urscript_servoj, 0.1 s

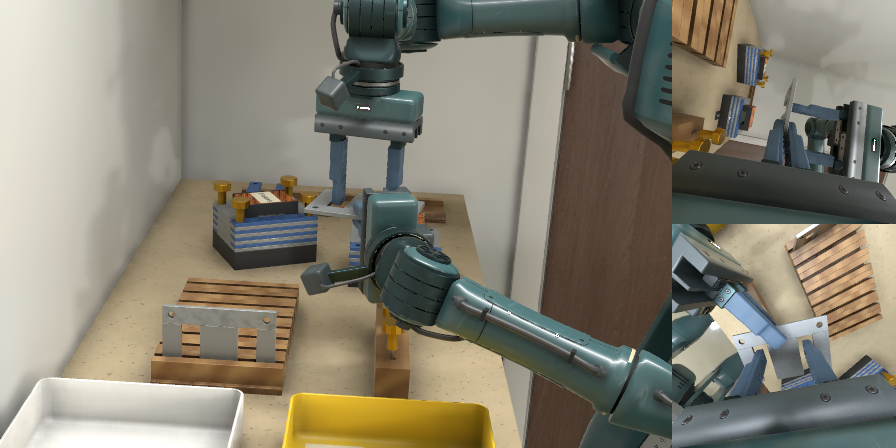R joints 81 25 -78 102 84 -100 10, 430 -63 182, -1 0 -100, 91 -42 -1, 50. L joints 17 16 -27 99 102 -57 20, 435 -39 167, 9 -100 1, 1 1 100, 5. Torso joints 426. Base. Camera 646 1118 553, -15 -94 -32, -99 14 5
servoj([1.4148, 0.4388, -1.3558, 1.7720, 1.4676, -1.7494, 0.1757]) # right
rq_move(138) # right
servoj([0.2997, 0.2742, -0.4670, 1.7204, 1.7736, -0.9932, 0.3519]) # left
rq_move(244) # left
set_torso([0.426])
set_base([0.000, 0.000, 0.0000])

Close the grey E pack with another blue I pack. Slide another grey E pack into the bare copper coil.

servoj([1.4094, 0.4392, -1.3596, 1.7720, 1.4612, -1.7446, 0.1750]) # right
servoj([0.2986, 0.2732, -0.4659, 1.7204, 1.7766, -0.9931, 0.3496]) # left
rq_move(255) # left
set_base([0.000, 0.000, 0.0003])
